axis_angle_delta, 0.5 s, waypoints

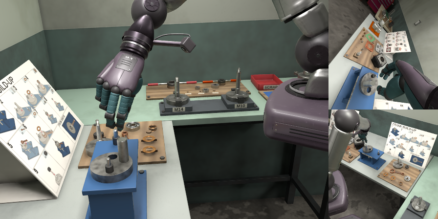R 374 408 226, 25 8 -96, -32 95 0, 25, tips 15 28 124, 23 67 125, 6 67 125, -10 40 66, -21 39 59. Base. Camera -17 837 491, 50 -77 -40, -84 -53 -4

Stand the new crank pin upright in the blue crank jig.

position: 0.1 0.0 -2.4; rotation: -0.33 0.93 0.13 15.2; gripper: 2.7; thumb: 0.0 -0.3 0.0; index: 0.0 0.0 0.1; middle: 0.0 0.1 0.1; ring: 0.0 0.0 -0.1; little: 0.0 0.0 0.1
